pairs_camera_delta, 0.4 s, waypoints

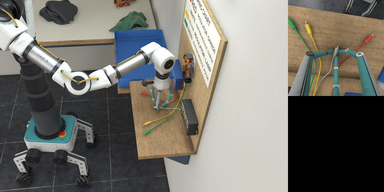R 75 51 1457, -3 70 72, 27 -69 68, 15, tips 0 -15 200, 11 7 199, -12 7 199. Base. Camera 1944, 3 -69 -72

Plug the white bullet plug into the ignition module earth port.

position x=-1 y=+2 z=+3 rotation rx=+0.2 ry=-0.1 rz=+0.1 grip=-4 thumb thumb_x=+0 thumb_y=+1 thumb_z=+0 index index_x=+1 index_y=+0 index_z=+0 middle middle_x=+5 middle_y=-4 middle_z=+0 | base forward=+0 left=+0 turn_left=+0.0
